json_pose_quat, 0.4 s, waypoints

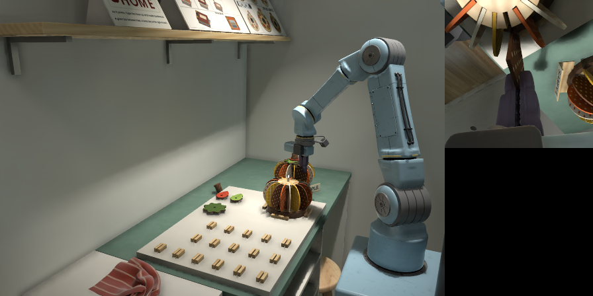R 390 -202 156, 0 1 -100, 93 -37 -1, 2. Base. Camera 47 1084 581, 45 -86 -26, -89 -46 0
{"arm": {"position": [0.390, -0.202, 0.156], "rotation": [0.005, -0.828, -0.561, -0.001], "gripper": 0.002}, "base": [0.000, 0.000, 0.000]}

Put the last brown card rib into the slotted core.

{"arm": {"position": [0.391, -0.199, 0.132], "rotation": [0.003, -0.828, -0.561, -0.001], "gripper": 0.000}, "base": [0.000, 0.001, 0.000]}
